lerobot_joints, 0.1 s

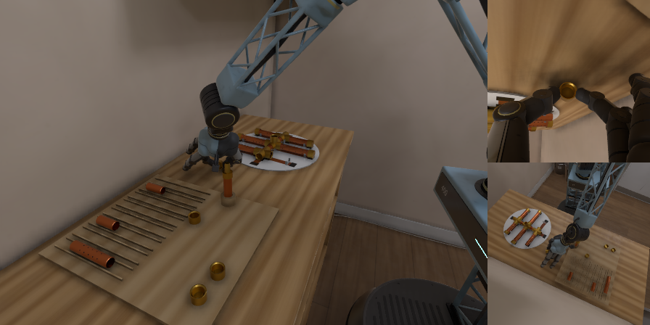R joints -22 39 -22 102 -34 33 21, 795 -82 30, 24 -51 -83, 96 25 13, 21, tips 0 -24 175, 30 99 175, 0 20 178, -30 100 175. Torso joints 326. Base. Camera 498 631 437, 25 -85 -47, -96 -29 1
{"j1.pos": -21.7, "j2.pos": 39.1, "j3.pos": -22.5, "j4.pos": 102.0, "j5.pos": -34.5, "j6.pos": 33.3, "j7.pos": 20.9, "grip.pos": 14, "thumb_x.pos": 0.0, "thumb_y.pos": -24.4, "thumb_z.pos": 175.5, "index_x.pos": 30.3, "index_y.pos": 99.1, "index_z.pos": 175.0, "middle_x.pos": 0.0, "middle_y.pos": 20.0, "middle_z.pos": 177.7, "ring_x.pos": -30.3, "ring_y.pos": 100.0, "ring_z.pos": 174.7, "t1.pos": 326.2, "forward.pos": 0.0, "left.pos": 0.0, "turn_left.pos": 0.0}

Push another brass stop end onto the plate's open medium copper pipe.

{"j1.pos": -21.7, "j2.pos": 39.4, "j3.pos": -22.5, "j4.pos": 102.0, "j5.pos": -34.5, "j6.pos": 33.0, "j7.pos": 21.1, "grip.pos": 4, "thumb_x.pos": 0.0, "thumb_y.pos": -11.1, "thumb_z.pos": 170.8, "index_x.pos": 30.3, "index_y.pos": 98.9, "index_z.pos": 175.1, "middle_x.pos": 0.0, "middle_y.pos": -1.1, "middle_z.pos": 169.2, "ring_x.pos": -30.3, "ring_y.pos": 99.8, "ring_z.pos": 174.8, "t1.pos": 326.2, "forward.pos": 0.0, "left.pos": 0.0, "turn_left.pos": 0.0}
